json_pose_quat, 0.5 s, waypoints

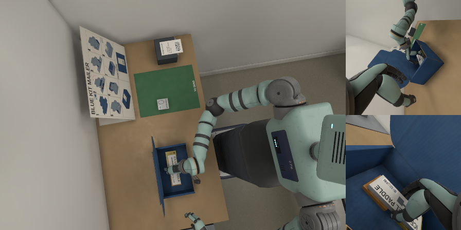R 508 2 27, 0 0 -100, 100 -1 0, 38, tips 13 11 105, 18 61 105, 3 62 105. L 474 225 143, 47 -16 -87, -23 93 -29, 40, tips 13 -13 105, 18 -65 105, 3 -66 105. Base. Camera 516 -93 1209, -5 -15 -99, -98 18 2
{"right": {"position": [0.508, 0.002, 0.027], "rotation": [0.001, -0.709, -0.705, 0.001], "gripper": 0.038, "thumb": [0.013, 0.011, 0.105], "index": [0.018, 0.061, 0.105], "middle": [0.003, 0.062, 0.105]}, "left": {"position": [0.474, 0.225, 0.143], "rotation": [0.227, -0.146, 0.956, -0.119], "gripper": 0.040, "thumb": [0.013, -0.013, 0.105], "index": [0.018, -0.065, 0.105], "middle": [0.003, -0.066, 0.105]}, "base": [0.000, 0.000, 0.000]}

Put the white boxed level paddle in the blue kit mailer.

{"right": {"rotation": [0.001, -0.709, -0.705, 0.000], "gripper": 0.051, "thumb": [0.013, 0.004, 0.105], "index": [0.018, 0.070, 0.105], "middle": [0.003, 0.070, 0.105]}, "left": {"thumb": [0.013, -0.013, 0.104], "middle": [0.003, -0.065, 0.105]}}
